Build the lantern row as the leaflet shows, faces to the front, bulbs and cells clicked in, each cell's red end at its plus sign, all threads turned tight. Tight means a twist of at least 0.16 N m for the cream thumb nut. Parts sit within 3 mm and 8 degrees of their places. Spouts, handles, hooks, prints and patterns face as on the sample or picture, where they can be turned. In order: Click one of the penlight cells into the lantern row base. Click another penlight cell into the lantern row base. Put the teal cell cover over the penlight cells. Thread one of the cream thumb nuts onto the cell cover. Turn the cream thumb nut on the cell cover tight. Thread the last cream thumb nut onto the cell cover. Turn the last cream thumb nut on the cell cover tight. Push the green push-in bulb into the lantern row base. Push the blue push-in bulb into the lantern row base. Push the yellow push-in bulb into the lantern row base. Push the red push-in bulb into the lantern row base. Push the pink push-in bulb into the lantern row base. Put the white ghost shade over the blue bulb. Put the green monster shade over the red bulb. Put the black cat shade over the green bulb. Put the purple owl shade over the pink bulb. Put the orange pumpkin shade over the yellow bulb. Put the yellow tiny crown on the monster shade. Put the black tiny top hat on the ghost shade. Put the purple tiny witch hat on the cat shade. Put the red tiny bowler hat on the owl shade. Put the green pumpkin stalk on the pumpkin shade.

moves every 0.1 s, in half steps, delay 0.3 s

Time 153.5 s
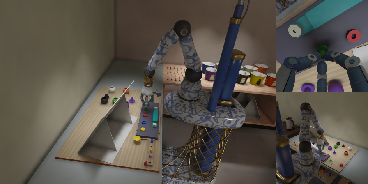C528 R523673538500600500408500461006t500491647i510506647m490506647e562540525

R498522499t500506496i492495494m508495494
R498526499m508495495
R498530499
R498530499i492495496
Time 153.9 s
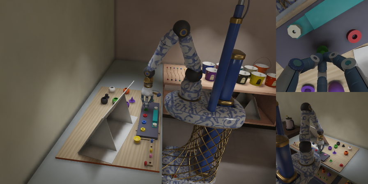C528 R523674538500600500408500461000t500494647i508505648m492505648e561541525

Rt500504499i494496497m505496497
R496520499t500501500i497498499m502498499
R496510499t500499500i500499500m500499500
R496498499t500498500i501500500m499500500
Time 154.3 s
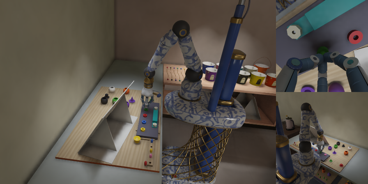C528 R523675538500600500408500461000t500495645i509506646m492506646e560541525

R498490499t500498500i502501500m498501500
R500490500t500498500i502502500m498502500
R500494500t500496500i503502500m497502500
Rt500495501i501501501
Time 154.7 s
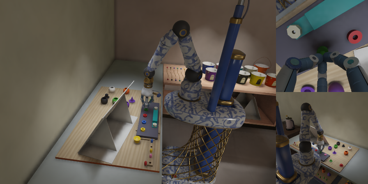C528 R523675538500600500408500461003t500493645i510505646m491506646e562541525

Rt500496501m499500501
R500496500t500495501i502501501m497501501
R501482496t500492501i505503500m494502501e516494494
R500470485m495502500
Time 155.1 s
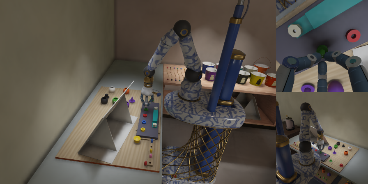C528 R523673538500600500408500461009t500489646i512507646m489507646e562540525

R502476455t500496500
R505490424i502501500
R506498406
R506498398
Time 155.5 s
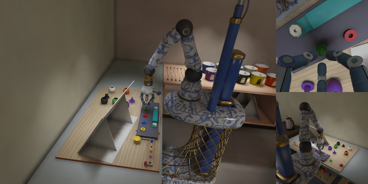C528 R523669535500600500408500461022t500481647i516510647m484509647e568538524

R506500396
R507500394e522514450
R507500394
R506500396
